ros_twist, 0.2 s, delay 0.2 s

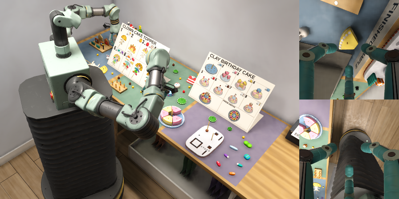R 331 -328 1111, 0 0 -100, -100 -5 0, 53, tips 0 -35 147, 30 17 147, -30 18 146. L 488 561 864, 11 -8 -99, 35 94 -4, 53, tips 0 35 147, 30 -17 147, -30 -17 146. Base. Camera -126 -1161 2018, 34 65 -68, 91 -42 4

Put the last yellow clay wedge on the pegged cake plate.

right_twist: {linear: {x: 0.000, y: 0.000, z: 0.000}, angular: {x: 0.00, y: 0.00, z: 0.00}}
right_gripper: {position: 0.053}
right_thumb: {thumb_x: 0.000, thumb_y: 0.000, thumb_z: 0.000}
right_index: {index_x: 0.000, index_y: 0.000, index_z: 0.000}
right_middle: {middle_x: 0.000, middle_y: 0.000, middle_z: 0.000}
left_twist: {linear: {x: 0.000, y: 0.002, z: -0.072}, angular: {x: 0.00, y: 0.00, z: 0.00}}
left_gripper: {position: 0.054}
left_thumb: {thumb_x: 0.000, thumb_y: 0.000, thumb_z: 0.000}
left_index: {index_x: 0.000, index_y: 0.000, index_z: 0.000}
left_middle: {middle_x: 0.000, middle_y: 0.000, middle_z: 0.000}
cmd_vel: {linear: {x: 0.000, y: 0.000}, angular: {z: 0.00}}
